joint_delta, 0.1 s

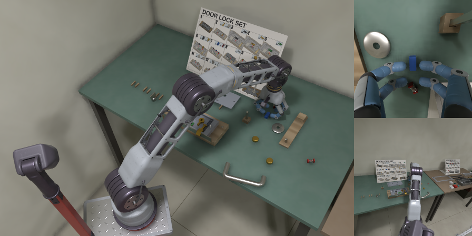R joints 68 42 69 0 69 -112, 574 -625 9, 0 1 -100, 72 69 0, 24, tips 18 -20 131, 18 20 131, -18 20 130, -18 -20 131. Torso joints 186. Base. Camera -295 -185 1143, 64 -3 -77, -17 -98 -10

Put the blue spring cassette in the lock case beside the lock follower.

R500500500500500500495t500504500i500496500m500497500r500503500 B500500500
